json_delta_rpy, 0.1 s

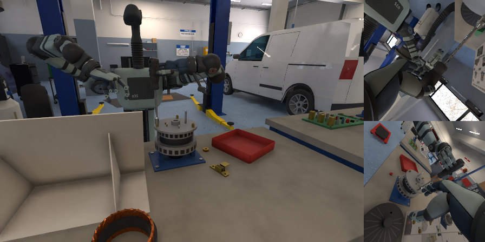R 483 -123 244, 9 19 -98, 41 89 21, 57, tips 13 5 105, 20 75 106, 5 74 106, -8 34 55. L 555 7 336, 42 -91 -5, 90 42 8, 26, tips 12 -19 104, 17 -57 105, 4 -57 105, -11 -57 102. Base. Camera 1184 -107 384, -90 30 -33, 31 95 1

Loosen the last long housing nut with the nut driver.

{"right": {"position": {"x": -0.3, "y": -0.4, "z": 0.1}}, "left": {"position": {"x": -1.1, "y": -0.6, "z": 0.4}, "rotation": {"roll": -0.1, "pitch": 0.2, "yaw": 2.8}, "grip": 0.14}}
